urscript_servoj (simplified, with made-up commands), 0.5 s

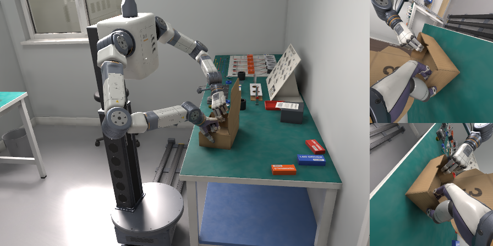R joints 24 46 -56 109 53 -42 -51, 458 -113 43, 43 -1 -90, 1 100 0, 8, tips 14 37 122, 23 60 122, 7 59 122, -10 43 56, -22 42 51. L joints 40 49 -76 110 51 -34 -38, 460 101 50, 43 0 -90, 1 100 0, 12, tips 14 -34 122, 23 -62 124, 6 -60 123, -10 -42 57, -22 -41 52. Torso joints 790. Base. Camera 769 -1355 764, -30 84 -44, 95 31 -6
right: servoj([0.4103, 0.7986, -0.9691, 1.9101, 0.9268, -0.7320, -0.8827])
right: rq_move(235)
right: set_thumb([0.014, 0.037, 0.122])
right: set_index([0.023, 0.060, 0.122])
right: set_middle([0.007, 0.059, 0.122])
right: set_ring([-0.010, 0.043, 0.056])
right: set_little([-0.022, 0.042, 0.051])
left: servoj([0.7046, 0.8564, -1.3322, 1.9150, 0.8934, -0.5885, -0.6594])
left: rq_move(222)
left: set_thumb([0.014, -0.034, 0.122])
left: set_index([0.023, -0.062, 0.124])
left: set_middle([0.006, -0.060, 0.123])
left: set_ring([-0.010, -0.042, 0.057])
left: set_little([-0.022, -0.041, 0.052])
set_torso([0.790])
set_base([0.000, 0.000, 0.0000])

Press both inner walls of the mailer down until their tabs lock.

right: servoj([0.4096, 0.7956, -0.9748, 1.8990, 0.9381, -0.7276, -0.8925])
right: rq_move(255)
right: set_thumb([0.021, 0.062, 0.111])
right: set_index([0.021, 0.047, 0.116])
right: set_middle([0.005, 0.045, 0.115])
right: set_little([-0.021, 0.041, 0.052])
left: servoj([0.6995, 0.8484, -1.3452, 1.8874, 0.9080, -0.5702, -0.6806])
left: rq_move(255)
left: set_thumb([0.020, -0.064, 0.107])
left: set_index([0.021, -0.048, 0.119])
left: set_middle([0.005, -0.050, 0.117])
left: set_ring([-0.010, -0.043, 0.055])
left: set_little([-0.022, -0.042, 0.051])
set_torso([0.789])
set_base([0.000, 0.000, -0.0001])
